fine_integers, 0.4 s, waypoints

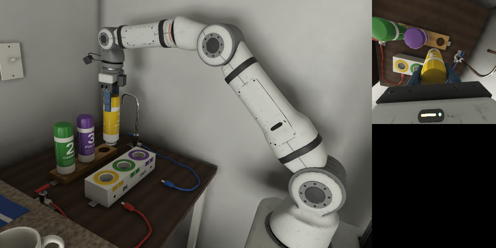R 732 -65 234, 1 0 -100, 32 -95 0, 55. Base. Camera 164 598 562, 35 -85 -40, -89 -43 13
73229,-6467,23363,-30980,-5113,-115,5505,0,0,0

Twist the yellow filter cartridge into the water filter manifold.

66879,1120,23583,-29108,-11880,15,4511,0,0,0
